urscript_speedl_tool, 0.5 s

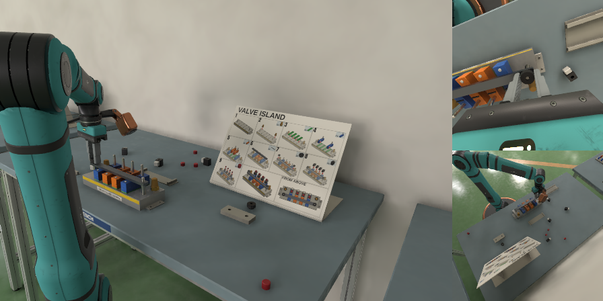R -438 379 1029, 0 100 0, -76 0 65, 27. Camera 469, 1 31 95, 100 -4 0

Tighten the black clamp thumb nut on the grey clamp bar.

speedl(in_tool([0.000, -0.001, 0.000, 0.00, 0.00, 1.04]), a=5)
rq_move(220)
